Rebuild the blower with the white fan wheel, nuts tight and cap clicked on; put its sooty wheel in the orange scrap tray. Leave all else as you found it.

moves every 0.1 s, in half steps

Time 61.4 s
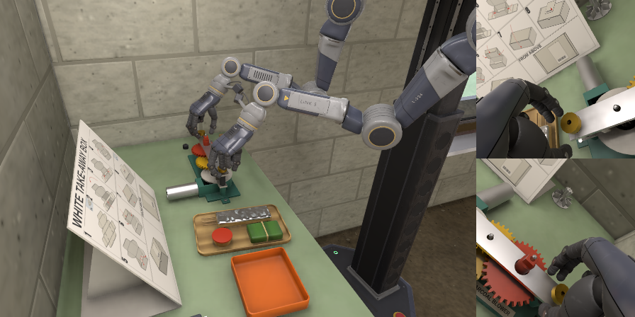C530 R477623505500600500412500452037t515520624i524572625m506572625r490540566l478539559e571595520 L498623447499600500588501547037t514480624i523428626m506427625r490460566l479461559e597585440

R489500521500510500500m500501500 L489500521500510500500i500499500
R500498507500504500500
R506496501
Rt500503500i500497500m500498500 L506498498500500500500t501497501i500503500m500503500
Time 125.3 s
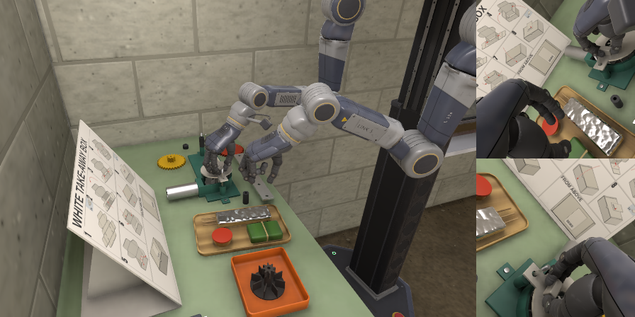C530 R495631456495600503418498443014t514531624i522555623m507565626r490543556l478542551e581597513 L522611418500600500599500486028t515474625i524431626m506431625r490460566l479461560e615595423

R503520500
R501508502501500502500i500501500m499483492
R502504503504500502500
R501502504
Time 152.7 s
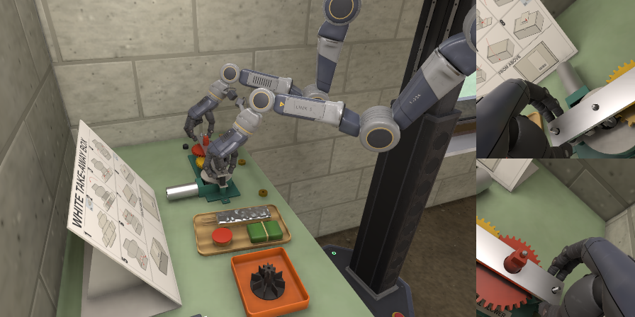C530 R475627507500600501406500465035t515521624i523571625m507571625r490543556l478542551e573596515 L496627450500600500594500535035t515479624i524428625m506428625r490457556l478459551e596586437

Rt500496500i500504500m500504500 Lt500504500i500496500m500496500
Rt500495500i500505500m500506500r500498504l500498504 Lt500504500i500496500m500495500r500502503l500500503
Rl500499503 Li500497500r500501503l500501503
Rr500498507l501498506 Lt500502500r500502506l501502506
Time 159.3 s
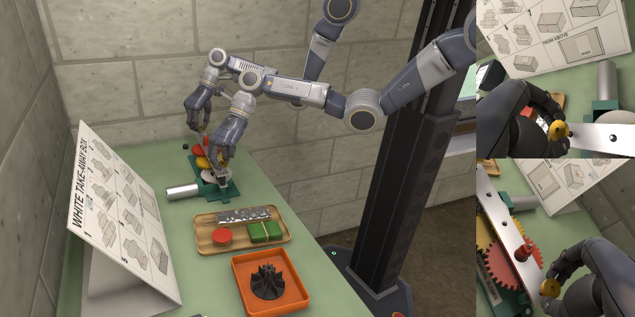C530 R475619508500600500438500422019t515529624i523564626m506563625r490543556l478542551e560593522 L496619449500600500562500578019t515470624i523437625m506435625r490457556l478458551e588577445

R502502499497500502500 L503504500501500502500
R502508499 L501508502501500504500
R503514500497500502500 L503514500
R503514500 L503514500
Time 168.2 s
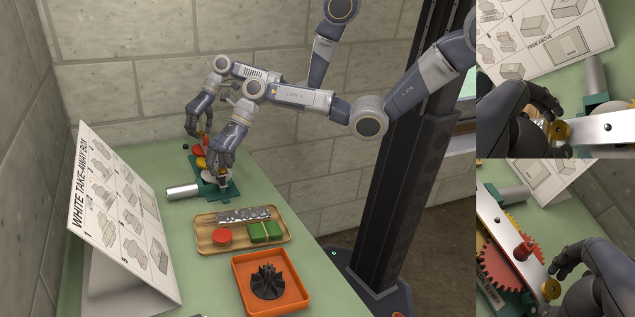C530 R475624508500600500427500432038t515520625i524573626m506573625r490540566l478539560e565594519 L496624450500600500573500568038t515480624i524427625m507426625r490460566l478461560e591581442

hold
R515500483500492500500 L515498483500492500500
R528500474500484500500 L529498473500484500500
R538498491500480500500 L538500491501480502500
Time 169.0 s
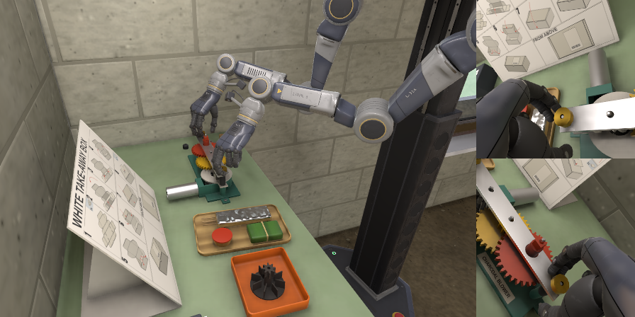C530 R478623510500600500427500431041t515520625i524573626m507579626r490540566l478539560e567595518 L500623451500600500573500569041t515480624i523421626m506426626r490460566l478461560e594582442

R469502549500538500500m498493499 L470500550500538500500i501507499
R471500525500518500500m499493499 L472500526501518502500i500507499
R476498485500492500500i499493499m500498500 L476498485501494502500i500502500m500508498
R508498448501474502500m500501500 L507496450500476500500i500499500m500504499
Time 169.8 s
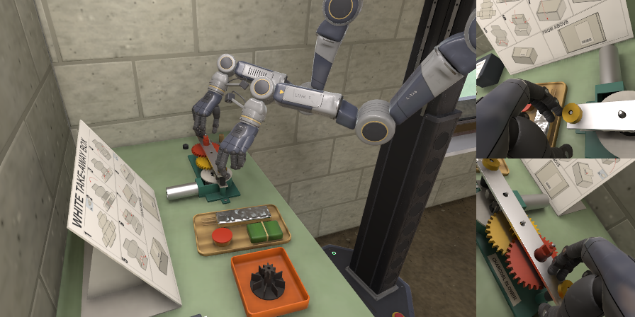C530 R482623507500600500436500423038t515520625i524573625m506574625r490540566l478539560e568595518 L504623448499600501565500576038t515480624i524426625m506427625r490460566l478461560e595583442

R473502533500528500500 L471500535499526498500
R463500544500540500500 L461500545500538500500
R468502550500538500500m498493499 L469500551500538500500i501507500
R471500525502518499500m499493499 L474498525500518500500i500506500
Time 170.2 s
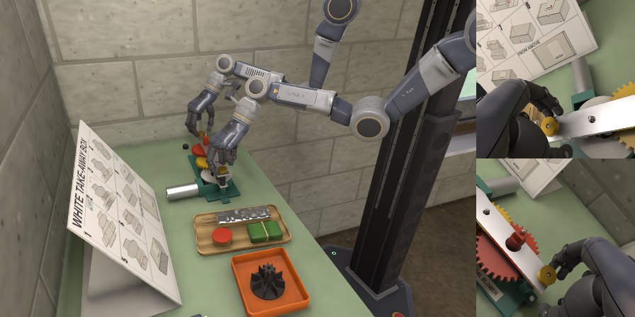C530 R475624514500600500420500440041t515520625i525578626m506573625r490540566l478539560e567595518 L496624455500600500580500560040t515480624i524427625m506422626r490460566l478461560e592581443

R476498485500494500500i498493499m500498500 L478498484500494500500i500501500m500507499
R508496451501476502500m500501500 L508498451501476502500m500503499
R544498439501468502500i500499500 L544498439501468502500
R557498466501470502500i500501500 L556498468501470502500m500499500
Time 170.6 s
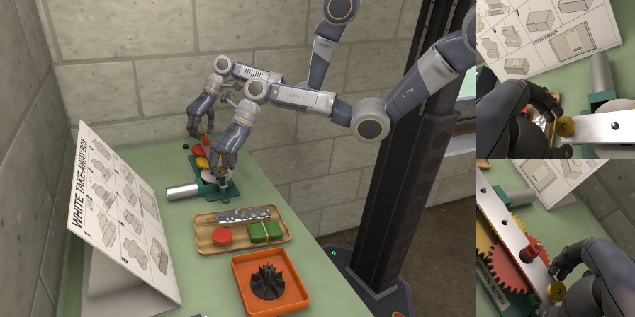C530 R478624505500600500432500427038t515520625i523572625m506574625r490540566l478539560e566595518 L500624447500600500568500573037t515480624i524427625m506428625r490460566l478461560e593582442

R546496508500480500500 L544498509500480500500
R506498531500504500500i500501500 L509500531499504498500
R471502535499526498500e490496513 L472500536499528498500
R461502545500538500500 L463498544500540500500
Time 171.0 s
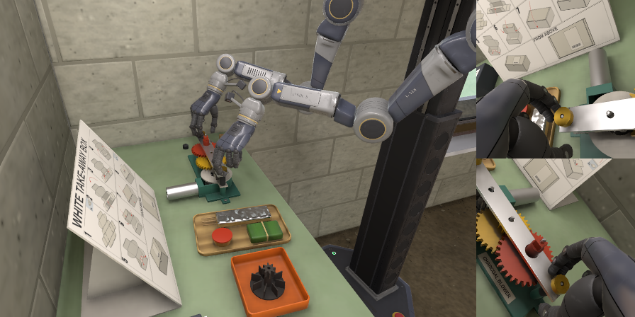C530 R478624510500600500427500431041t515520625i524574625m507579626r490540566l478539560e567595518 L500624451500600500573500569041t515480624i523421626m506426625r490460566l478461560e594582442

R469502551500538500500m499493499 L470500550501538502500i501507499
R473500523501518502500m500493499 L473498523501518502500i500507499
R477498483501494502500i499493500m500498500 L476498485500494500500i500502500m501507499
R507496450500476500500i500496500 L508498451500476500500i500499500
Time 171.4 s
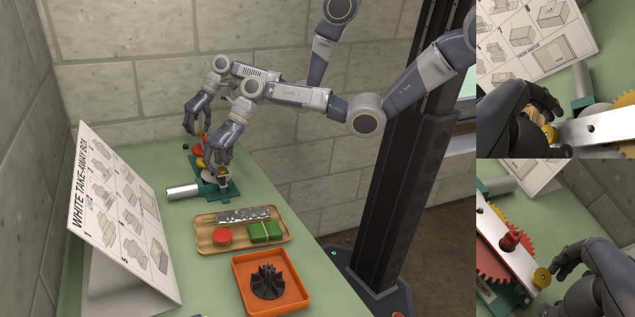C530 R473624512500600500423500436038t515520625i524573626m506572625r490540566l478539560e564594520 L494624453500600499577500564037t515480624i524428625m506427625r490460566l478461560e590579443

R542496440500468500500i500499500m500501500 L544500439503468500500m500501500
R557498469500470500500m500501500 L557498469501470502500i500499500
R546498508500480500500 L544496509500480500500
R507498530500504500500 L509498531500504500500
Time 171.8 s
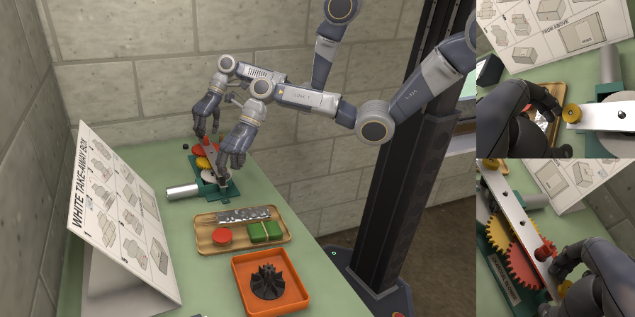C530 R482624507500600500436500424038t515520625i524573626m506573625r490540566l478539560e568595518 L504624449500600500564500576038t515480624i524426625m506427625r490460566l478461560e595583442

R473500533500526500500 L471500535500528500500e487488513
R463500544500540500500 L463500544500540500500e486488511
R469502551500538500500m498494499 L470500550500538500500i501507500
R471500525503518500500m499493499 L474498525500518500500
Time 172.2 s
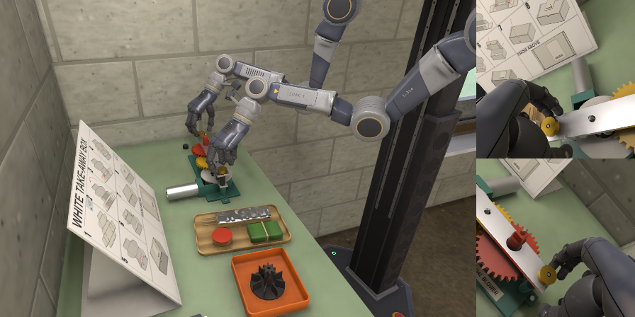C530 R475624514500600500420500440041t515520625i525578626m506574625r490540566l478539560e567595519 L496624455500600500580500560040t515480624i524427625m506422626r490460566l478461560e593581443

R476498485501494502500i498493499m500497499 L476498485500494500500i500501500m501507498
R508498451500476500500m501500500 L508498451501476502500m500504499
R542498440500468500500i500499500 L544500439501468502500m500501500
R556496468501470502500i500501500m500502500 L556500468500470500500m500499500
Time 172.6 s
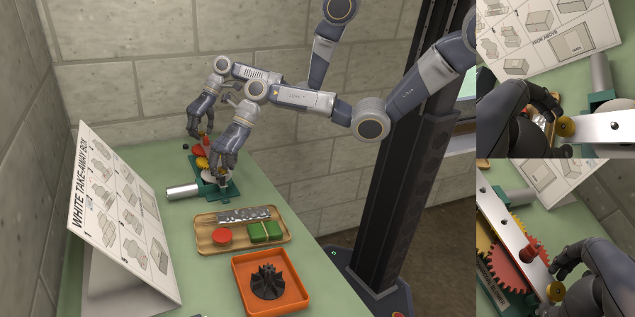C530 R478624506500600500432500427040t515520625i523577626m507573625r490540566l478539560e566595519 L500624447500600500568500573037t515480624i524427625m506428625r490460566l478461560e593582442

R546496508500480500500i501499500 L544498509500480500500
R510500530499504498500i501498500 L509498531500504500500m500499500
R474500535500526500500i500499500 L473498533500526500500
R462500542501538502500m499498500 L463498544500538500500
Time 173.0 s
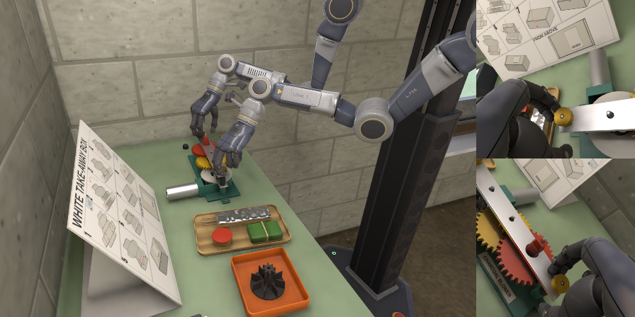C530 R479624510500600500428500431042t515520625i524574626m507580626r490540566l478539560e567595518 L500624451500600500572500569041t515480624i523421626m506426625r490460566l478461560e594582443

R468502550500538500500m498493499 L469500551500538500500i501507499
R471500525500518500500m499492499 L472498526501518502500i501507499
R472498489501496502500i498492500m500497500 L476498488500496500500i500502500m501507499
R493496465501484502500m501500500 L495496466500484500500i500499500
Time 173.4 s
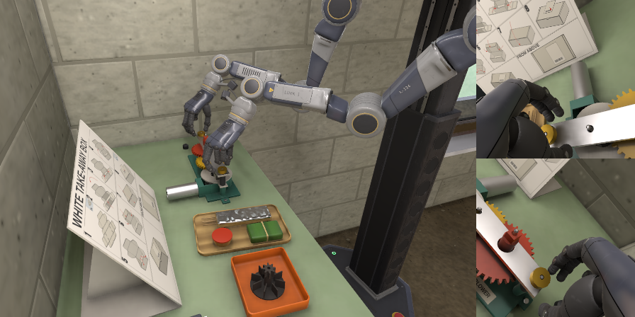C530 R472624512500600500422499437037t515520625i523573626m506572625r490540566l478539560e564594519 L494624454500600499577500563037t515480624i524428625m506427625r490460566l478461560e590579443

R518496464502484499500i500499500m500502500 L518498461501482502500m500501500
R522498473500488500500i500501500 L521500474i500499500
Rt500505499i500494499m500496500 L511500492500496500500t500496500i500504500m500504500
R503498500500490500500t500511500m500489501 L503498500500488500500t500489500i500511500m500510500
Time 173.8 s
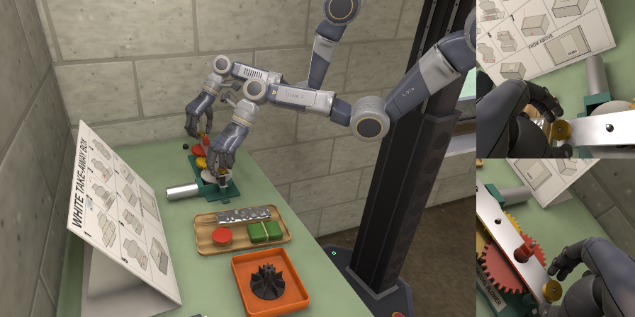C530 R475624508500600500428500431033t515522624i523570625m506571625r490540566l478539560e565595519 L497624449500600500572500569034t515478624i524429625m506429625r490460566l478461560e591581442

R501498504500480500500t500506500m500490500 L500498503500478500500t501495499i500501500m500502499l501500499
R500498503500474500500t500504500i500496500m500495500 L501498502500474500500t500498500i500501500m500502500l501500500
R502498499500476500500t500500499i500497500 L502498499500478500500t500499500i500501500m500501500
R503498498500500500500i500496500 L503498498500502500500t501491498i499507499m500506499r500499499l500500499
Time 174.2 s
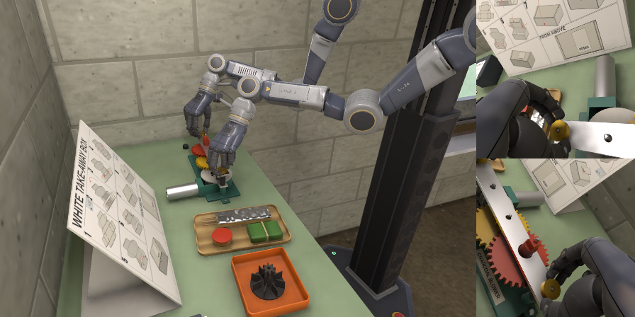C530 R475624508500600500440500420024t515526624i523565625m506565626r490540566l478539560e561593521 L496624450500600500560500580025t515473624i524433625m506434625r490460566l479461559e588578444

R504498499500530500500t501508498i500499499m500496498l500500499 L503498498500530500500t502484496i499510498m499509497r500500497l500500497
R504498499500568500500t501516496i500496498m500492497r500500497l500500497 L503498498500566500500t502483495l501500497
R504498499500596500500l501500497 L503498498500596500500t500485496r500500497
R503498498501604502500t503514497i499494499r500500497 L503496498501606502500t499484495i499507498m500507498r500500497l501499497
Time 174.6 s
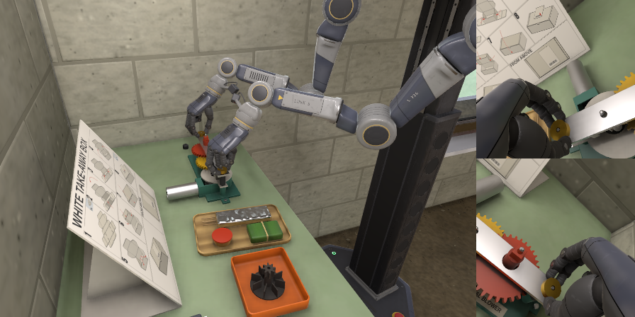C530 R475624508501600500407500463019t512530623i524565624m507564625r490540563l479539557e570596516 L497624449501600500593499537019t518470624i524436625m505436624r490460563l479461556e595585438

R502498496501604502500t505516496i498493498m499492497r500500497l501501498 L500496497501604502500t498483495i499508498e515524433
R500498497500602500500t507517495i498492498m499490496l501500498e517502469 L500496500501602502500m501508497r500500497e491510416
R500498497500602500500r500500497l500500498 L500496500501602502500t496483494r500500497l500500498e475498411
R500498497501600502500r500500497l500500498e477498473 L502498499501598502500t495483494l500500498e465486428
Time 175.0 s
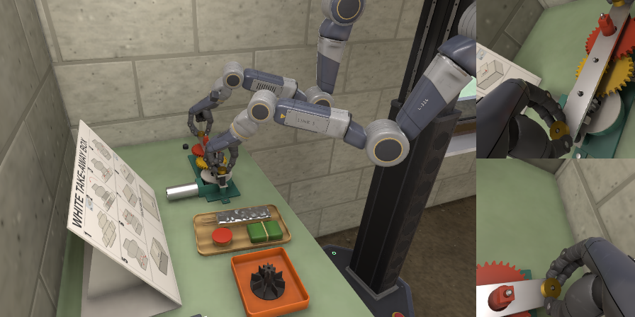C530 R475624508501600499407501537018t511530624i523564625m506563625r490540560l479540555e574597511 L497624450500600500593500463017t520469624i524438625m506437624r490460559l479460553e595588422

R500498497501592502500t508517495l500500498 L502498496501588502500
R500496497501564502500t509518495m500492497r500501497l500501498 L502498496501562502500t492484494r500499498l500499498
L500496497502530499500
R500496497500508500500t512518495l500501498
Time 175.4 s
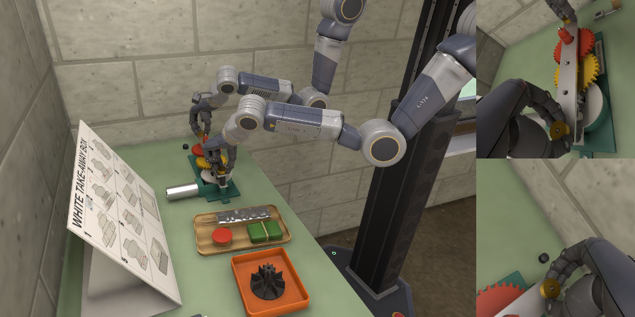C530 R475624508500600500426500567018t510530624i523563625m506563625r491541557l479541552e569596507 L497624450500600500573500432017t520469624i524437625m506437624r490459557l479459551e589584416

Rr499501499 Lt491484495r499499499l500499499
Rt512517495 Lt493485495i499506498
R500496497500500500500t506508498i499497499m500496498 L500496497500498500500t495493498i499503499m500503499r500499500
R500496497500496500500t499500500i500501500m500501500r501499500l500500501 L500496497500496500500t501500500i500499500m500499500r501501501l500501500
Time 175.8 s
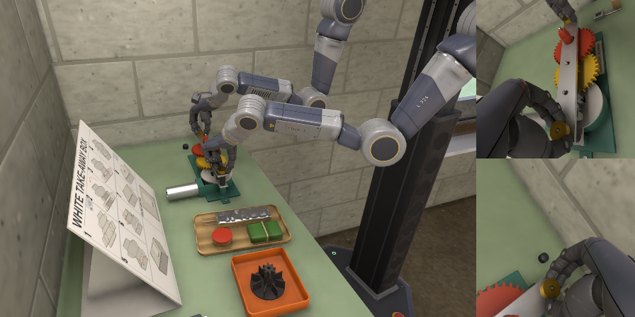C530 R475624508500600500426500568019t510530624i524564625m507563625r490542557l478541551e569596507 L497624450500600500574500433018t520470624i524437625m506436625r490459557l478458551e589584416

Rt500498500i500502500m500502500 Lt500502500i500498500m500498500
Rt500497500i500503500m500503500 Lt500503500i500497500m500497500
Rt501496500i500504500m500504500 Lt499503500i500496500m500497500
Rt503491500i500509500m500509500r500499502l500500502 Lt498508500i500492500m500493500r500500502l500500502
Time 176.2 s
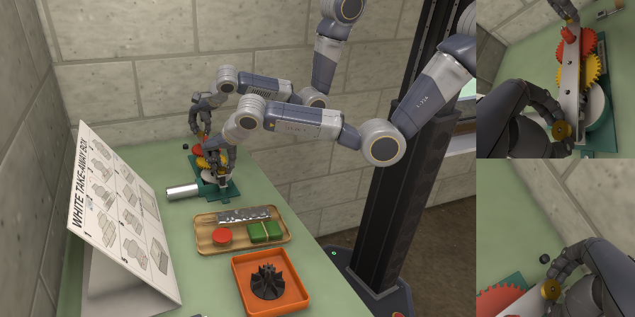C530 R475624508500600500425500567027t509526624i524568625m507567625r491541557l478541552e569596507 L496624449500600500575500433025t520473624i524433625m506433625r491460557l478460551e589584416

Rt504492500i500506500r499501504 Lt496508500m500493500l501501503
Rt504495501i500505501r499500505l501497503 Lt496506500i500494500r499499505l501501506
Rt503499501l501498504 Lr499501504
R504498502 L504498502t498501500
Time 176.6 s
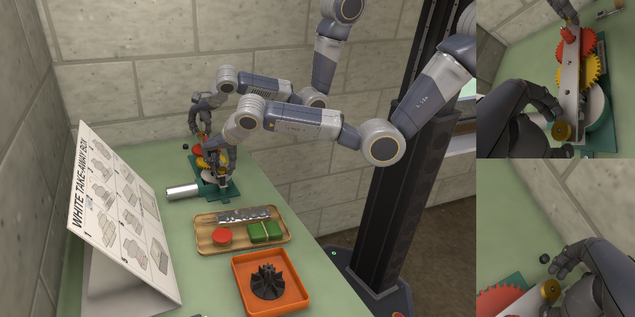C530 R475624508500600500425500567040t513519625i524574626m507574625r490540562l479539556e569596507 L496624449500600500574500433039t516480624i524426625m506426625r490460562l479461557e589584416

Rt502500500r500500502 Lr500501503l500500502
Rr500500502l500500502 Ll500500502
Rr500500502
Rr500500502l500500502 Lr500499501l500500502
R502494499r500500502 L504496499r500499501
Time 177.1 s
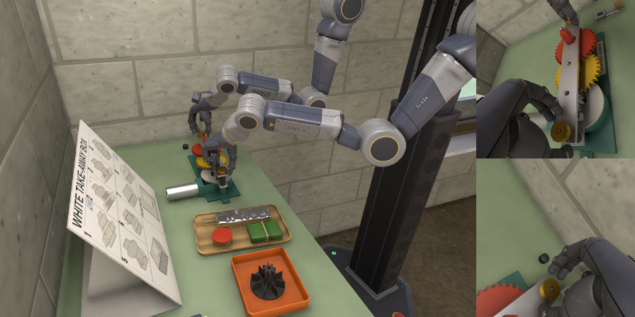C530 R475624508500600500426500567040t515519624i524574626m507574625r490540565l479539559e569596507 L496623450500600500574500433040t516481624i524426625m506426625r490460565l479461559e589584416

R502484499 L504486499
R504474505500502500500t500502500i500498500m500499500 L506472495500496500500
R507470522500514500500t500501500i500499500 L520460480500486500500
R510474543500526500500 L533458465500476500500
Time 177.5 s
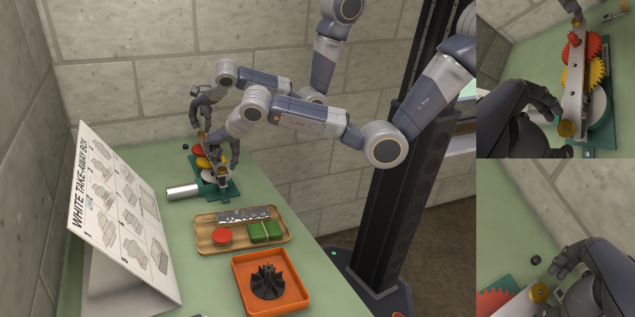C530 R475619512500600500430500572038t515520624i524573626m507574625r490540566l479539560e568596507 L499617447500600500579500439040t516481624i524426625m506426625r490460566l479461560e590585416

R512486556500534500500 L544464452500468500500
R513502560500538500500 L548470448500464500500
R512526559500536500500 L550474447500464500500
R511550554502534499500 L550476444500462500500
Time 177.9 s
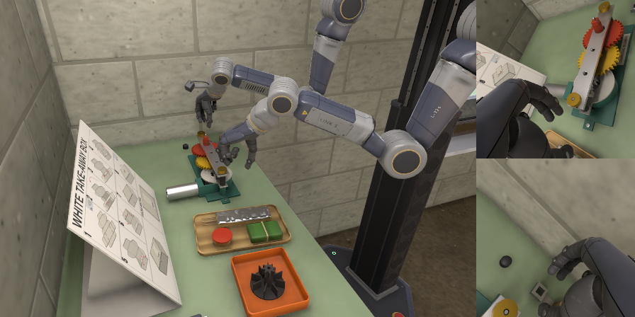C530 R478622525500600499452501588038t515520624i524573626m507573625r490540566l479539560e566595507 L509611436500600500592500462040t516481624i524426625m506426625r490460566l479461560e601591415

R511576547502530499500 L552476446500462500500
R508586537501522502500 L550474447499464498500
R508574527501516502500 L548476448499464498500
R506550518501512502500 L545478450500466500500
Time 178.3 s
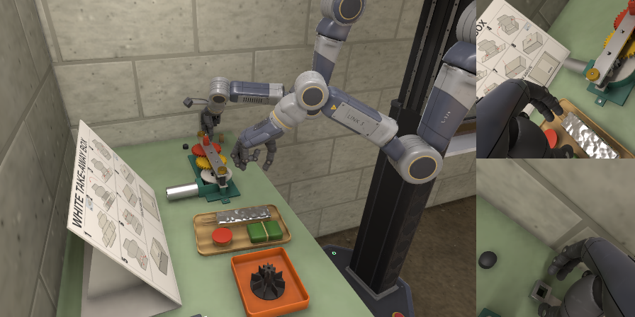C530 R479639532500600500467500594038t515520624i524573626m507573625r490540566l479539560e567596507 L519606424500600500599501489040t516481624i524426625m506426625r490460566l479461560e610594415

R506524508 L536482462500474500500
L525486473499482498500
R502498499500500500500 L513494487
L505498496
